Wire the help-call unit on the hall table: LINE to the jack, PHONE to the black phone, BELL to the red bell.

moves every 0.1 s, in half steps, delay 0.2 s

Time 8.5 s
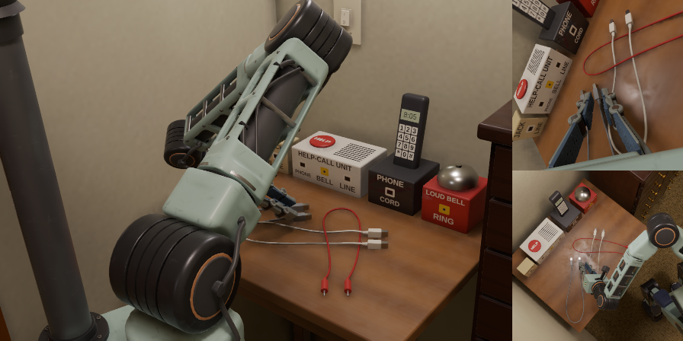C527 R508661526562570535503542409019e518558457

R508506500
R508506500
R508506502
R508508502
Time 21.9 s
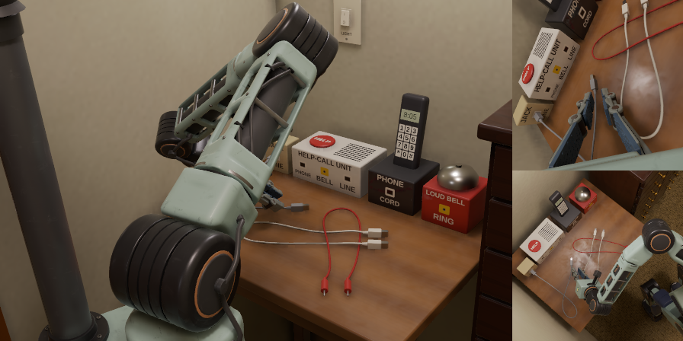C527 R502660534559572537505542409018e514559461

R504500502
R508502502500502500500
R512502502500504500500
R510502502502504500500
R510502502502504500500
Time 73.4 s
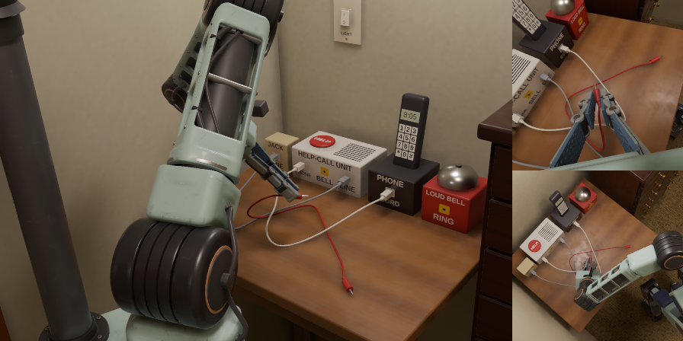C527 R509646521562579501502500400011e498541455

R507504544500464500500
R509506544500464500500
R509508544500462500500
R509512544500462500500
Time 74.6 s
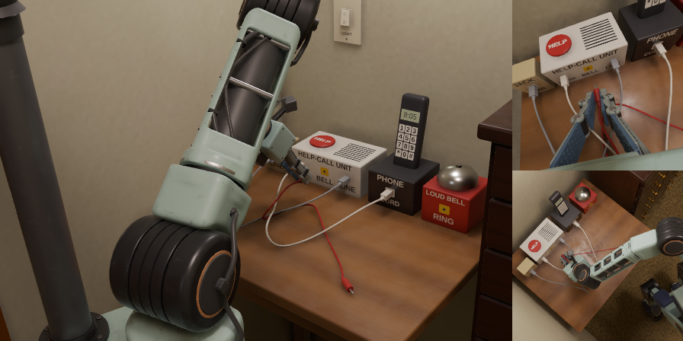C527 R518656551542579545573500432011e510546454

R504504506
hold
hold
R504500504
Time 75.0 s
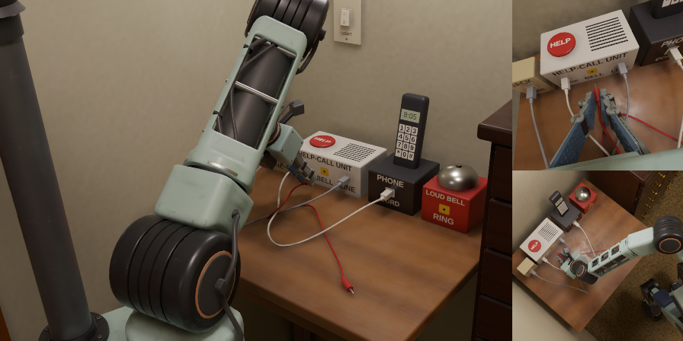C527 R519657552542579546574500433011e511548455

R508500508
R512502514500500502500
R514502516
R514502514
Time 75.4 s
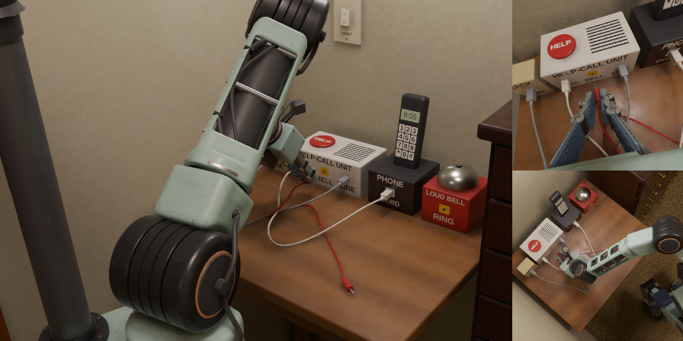C527 R521658554541579546574500433011e512549455

R510500512
R510500510
R508500508
R508500508
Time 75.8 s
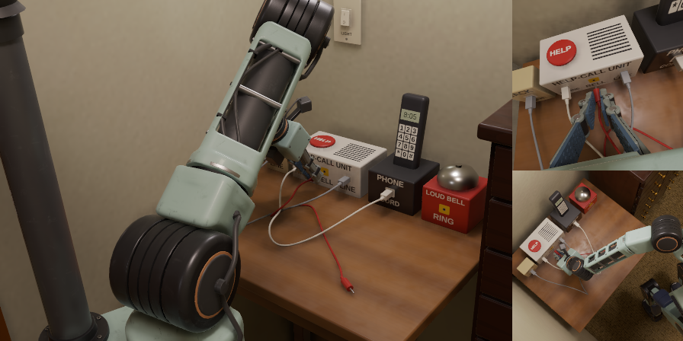C527 R524658557541579546574500433011e513551456

R506500508
R506500508
R508500508
hold
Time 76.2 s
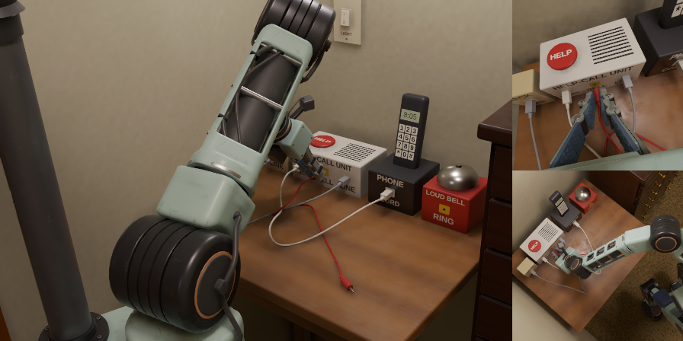C527 R525658558541579546575500433011e513552456

hold
hold
R506500504
R508500508
R512500512
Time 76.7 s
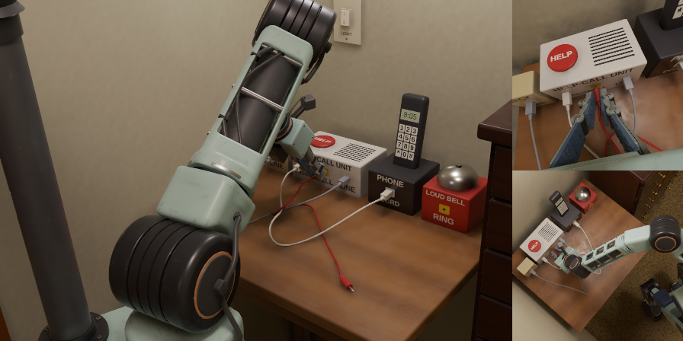C527 R525658559540579546575500433011e513552457

R512500512
R514498514
R516498516
R518498520
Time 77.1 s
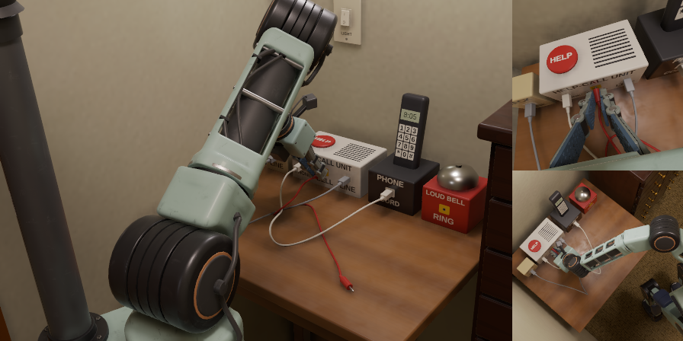C527 R526658560540580545574500433011e514554457

R518498520
R520498520
R523496523
R525496525
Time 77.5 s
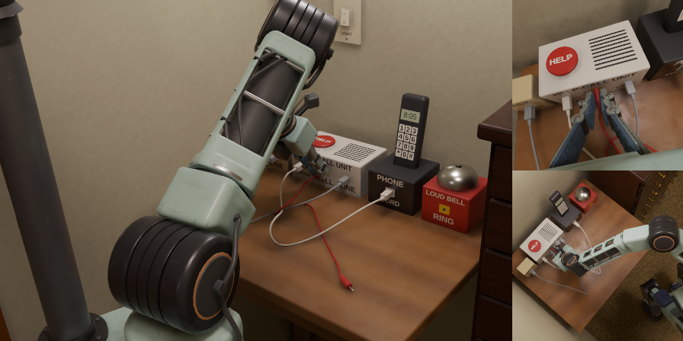C527 R527658561540580544574500433012e514555458

R525496525
R529496527506498496500
R502506504500500500500
hold
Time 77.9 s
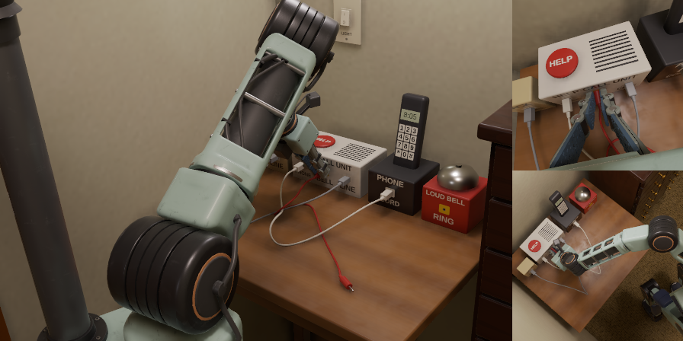C527 R527658561539581544575500433011e515556458

hold
hold
hold
hold
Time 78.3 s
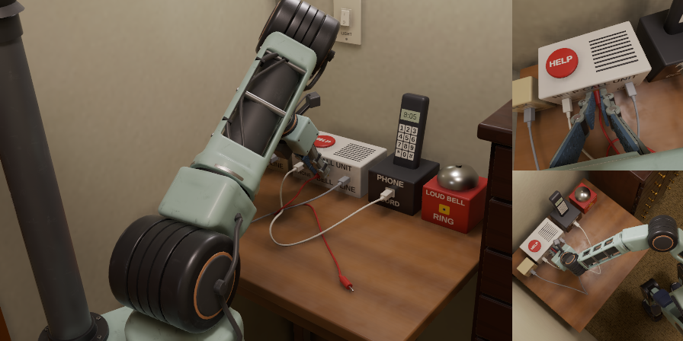C527 R527658561540581544574500433011e515555458

R500504500
R498504498
R496504496
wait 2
R498504498
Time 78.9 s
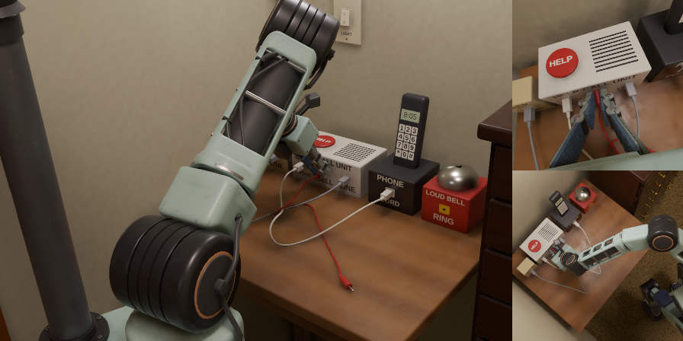C527 R527658561540580544574500433011e514555458

R498504500498500502514
hold
R500504500
hold
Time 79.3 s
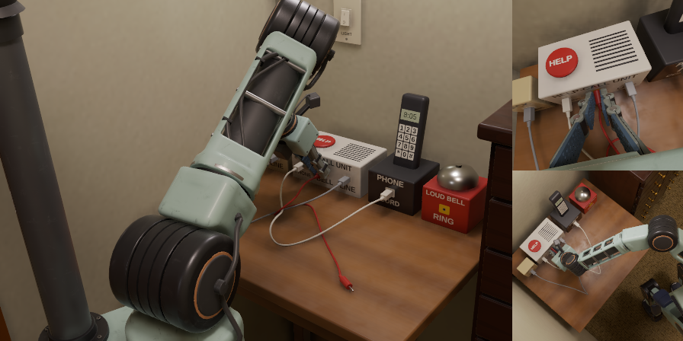C527 R527659561539581544574500433022e515555458

R498496498
R492482486
R483466472
R477454451500506500500
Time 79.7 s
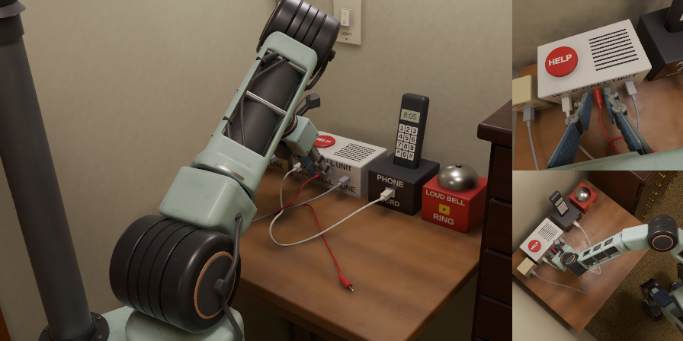C527 R526656559539581544574500433026e514554457

R474450435500516500500
R480458432500526500500
R487470438498534500493
R493480444498538500500
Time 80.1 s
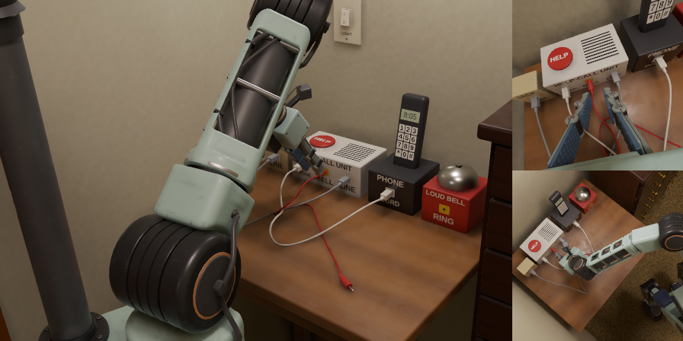C527 R522648548544580540567501426026e511542450

R495484448498540500500
R497488448498540500500
R499492450498540500500
R499494452500540500500
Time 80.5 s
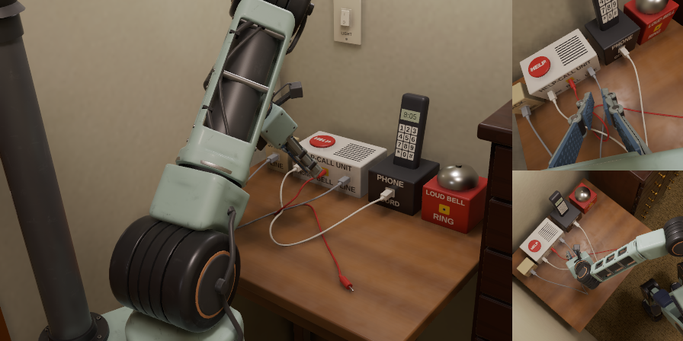C527 R521644534554581524540500408019e506538449

R501496454500540500500
R501498454498538500500
R503500454498538500500
R503500456500538498500
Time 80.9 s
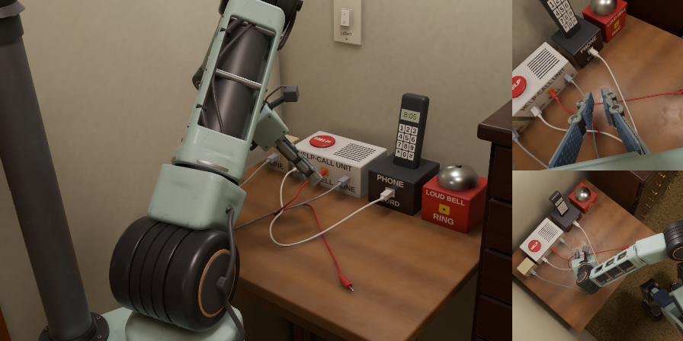C527 R521643526558581510516500401019e503537450

R503502456500538498500
R503504456498540500500
R507504458498540500500
R507506458500538500500
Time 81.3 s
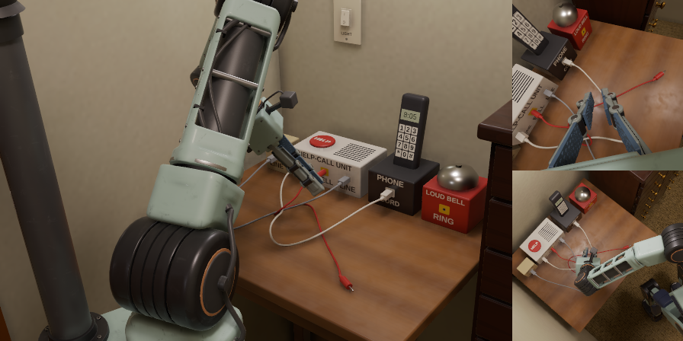C527 R521643516559581493487500401019e502538451

R505506458500538500500
R505508458500538500500
R507510462498538500500
R507510462498538500500
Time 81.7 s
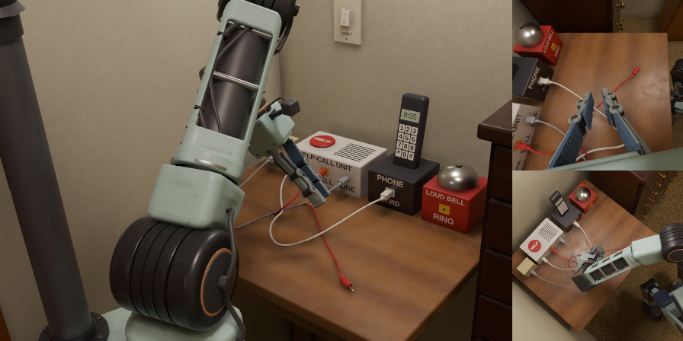C527 R523645506553581474456500410019e503540452

R507512462500538500500
R507514462500538500500
R507514462500538500500
R505516464500538500500
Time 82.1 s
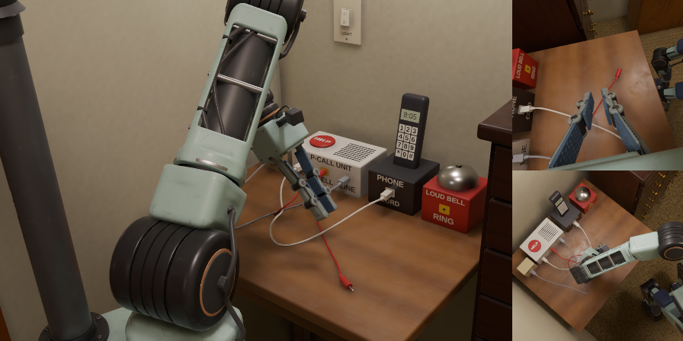C527 R524648498544581460433500426019e505542453

R507518466500538500500
R507520468500538500500
R507524468500538500500e530520499
R507528470500538500500
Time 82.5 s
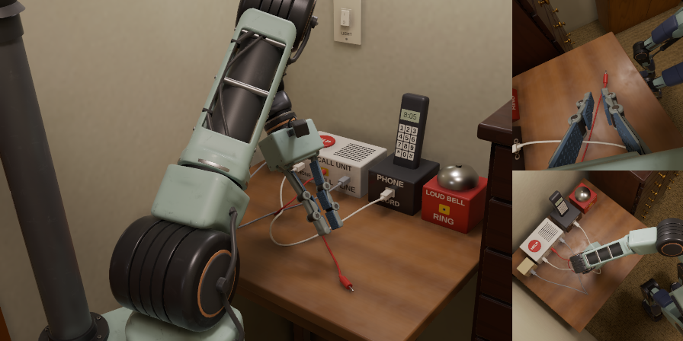C527 R526651491533581451416500445019e509545454

R507530474500538500500
R504528480500530500500
R504524486500518500500
R502514492500508500500
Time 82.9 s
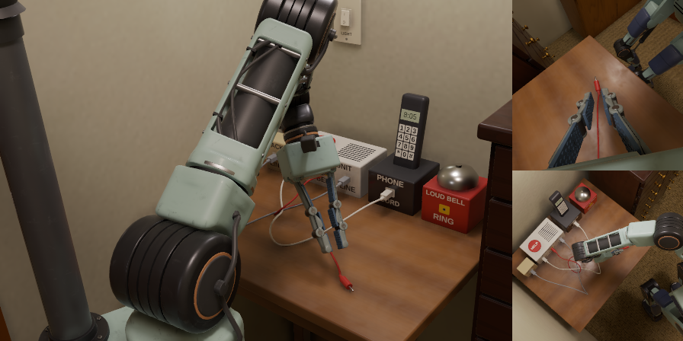C527 R527657486519580444405500469019e515549454

hold
R500500500
R500500500500500500500
R500500500500500500503
R502502496500498500500
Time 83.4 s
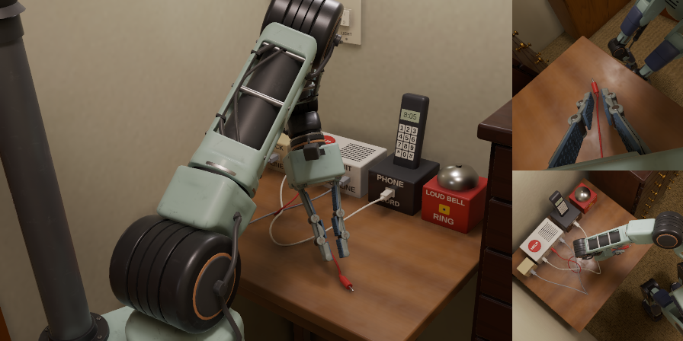C527 R527659485516580443404500473019e516550454

R504504494500496500500
R504504492498496500500
R504504492498494500500
R504506492498494500500
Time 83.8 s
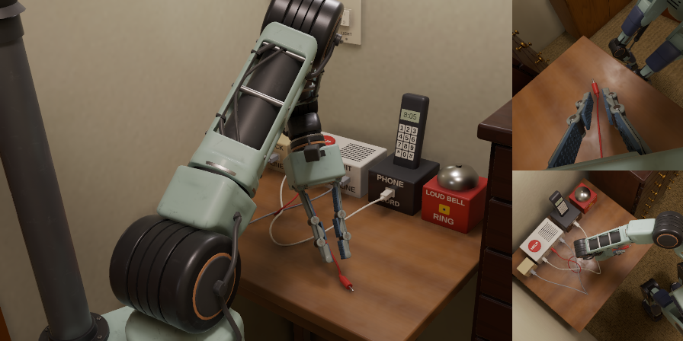C527 R528660483517580443404500471022e516550454

R504504492500494500500
R504506492500494500500
R504504492500494500500
R504506492498494500500
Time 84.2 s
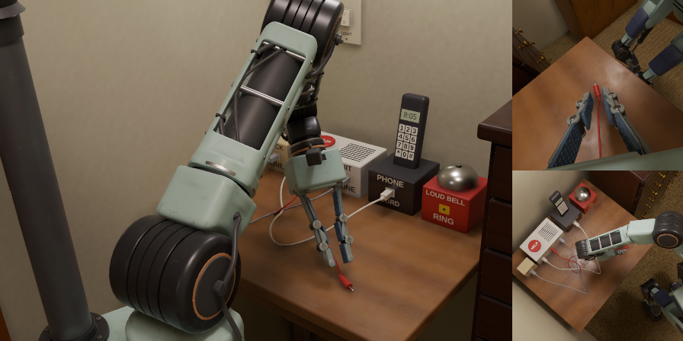C527 R529661482520580443406500466022e516550453

R502506492
R502508494500498500500
R504508494
R504508494
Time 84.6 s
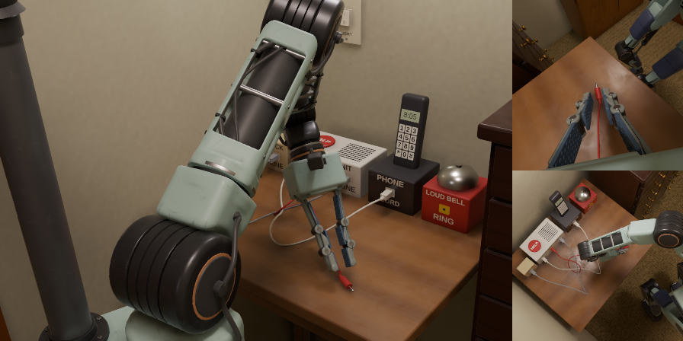C527 R529662480522580443407500464022e516549453

R502508494
R502508496
R502508496
R500510496
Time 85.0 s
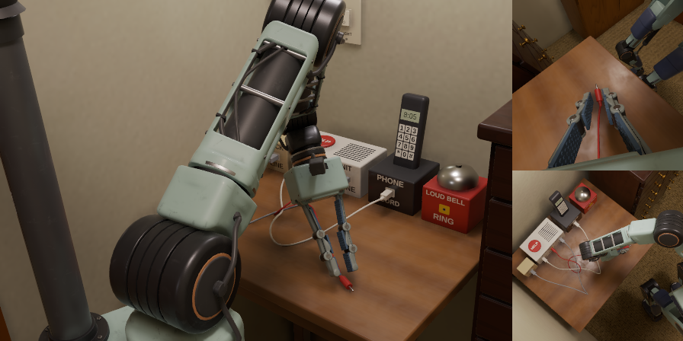C527 R530664479522580443407500463022e516550453

R500510498
R500508500
R500506500
R500506500
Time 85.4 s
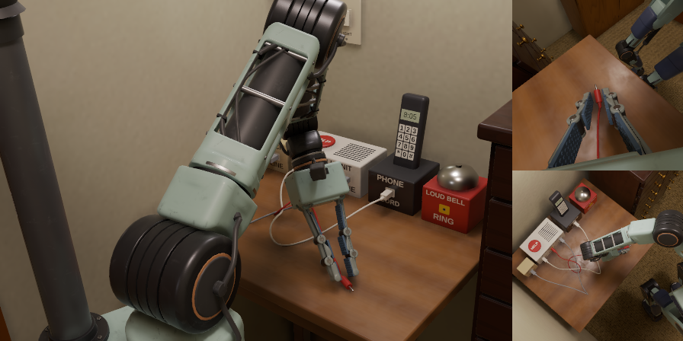C527 R530666478522580443407500463022e517551453

R500506500
R500504500
R500504500
R500506500
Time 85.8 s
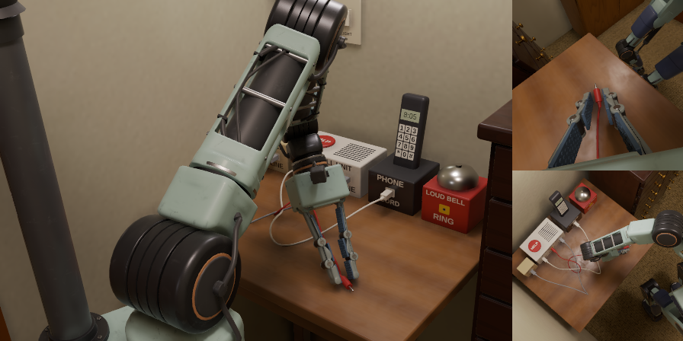C527 R530667478522580443407500463022e517551454

R500500500
hold
hold
hold
hold
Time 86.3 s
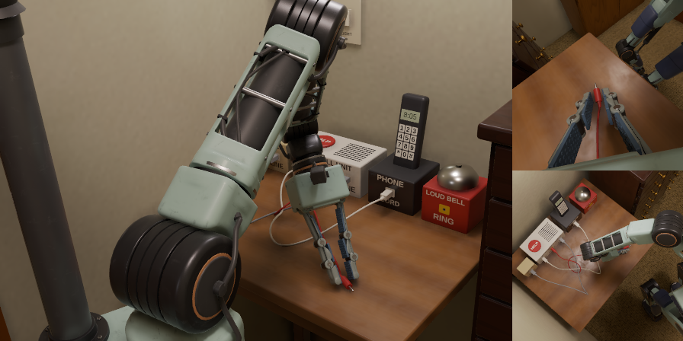C527 R530667478522580444407500463022e517551454

hold
R500500500500500500490
R500500500500500500490
R500500500500500500480
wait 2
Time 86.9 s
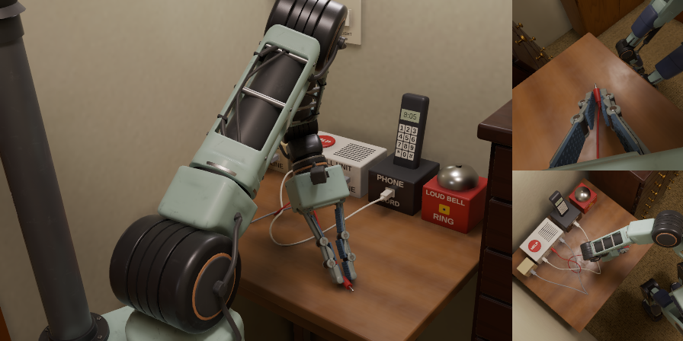C527 R530667478522580444407500463012e517551454

hold
hold
hold
R502478500
R504454502500498500500
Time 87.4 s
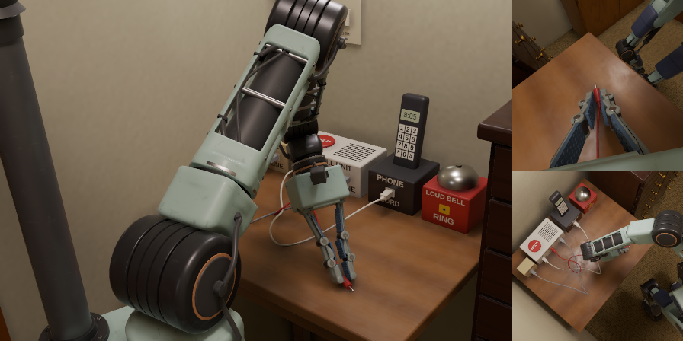C527 R530667478522580444407500463011e517551454

R508446504500484500500
R514452506500470500500
R518460508498464500500
R520466508498462500500
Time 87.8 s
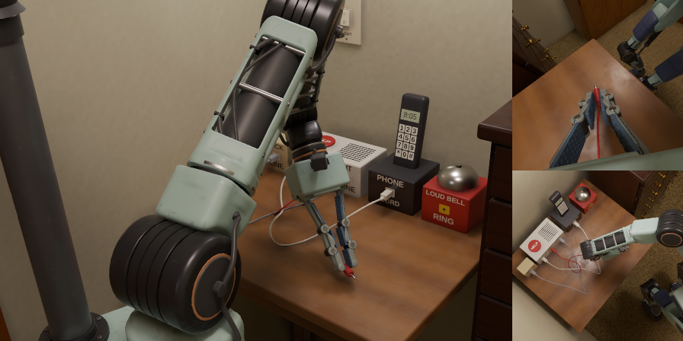C527 R532657479528580447412500453011e514544450

R520474510500462500500
R520476510500462500500
R522480509500462500500
R522484509500462500500
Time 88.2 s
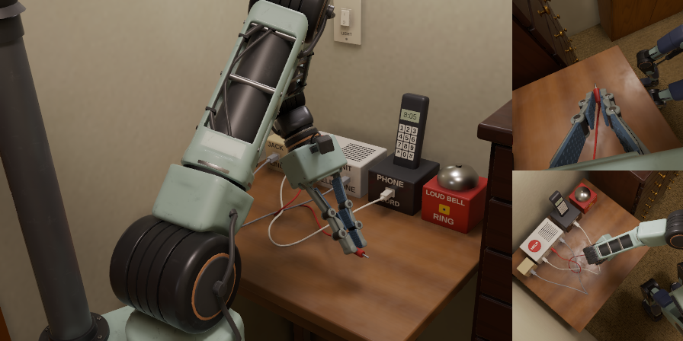C527 R536651481541580455426500432011e512537445

R522488511500462500500
R522490511500462500500
R524492511500462500500
R524492511500462500500
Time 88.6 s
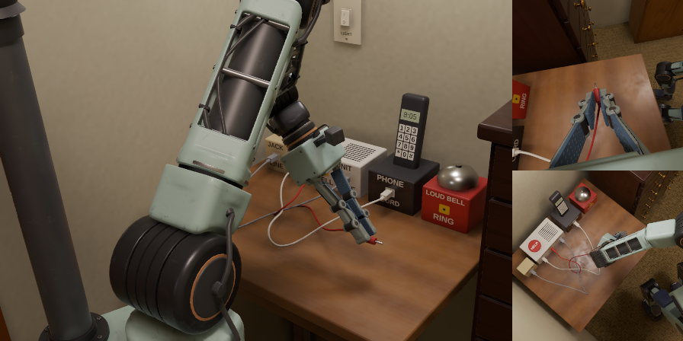C527 R541648483553580470452499412011e510532440

R524494513500462500500
R526496513500464500500
R526498513500462500500
R526500513500462500500e509484470
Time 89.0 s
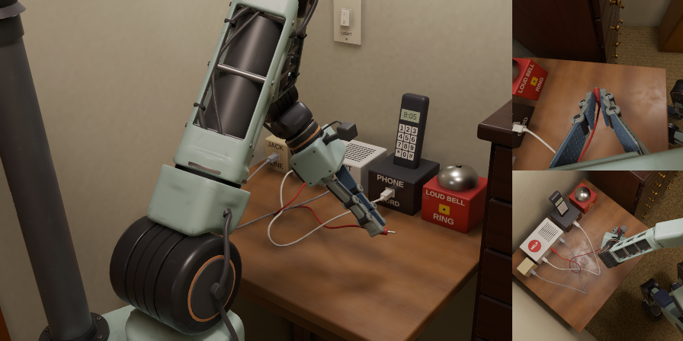C527 R547646486559580486478499402011e510528435

R526500513500462500500
R526502513500462502500
R526504513500462500500
R528504515502462500500
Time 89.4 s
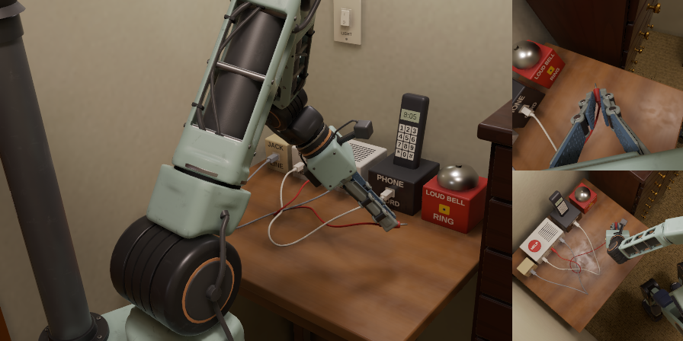C527 R553647489560580503507499400011e511525429

R528508517502462500500
R528510515500462500500
R528510517500462500500
R530512519500462502500
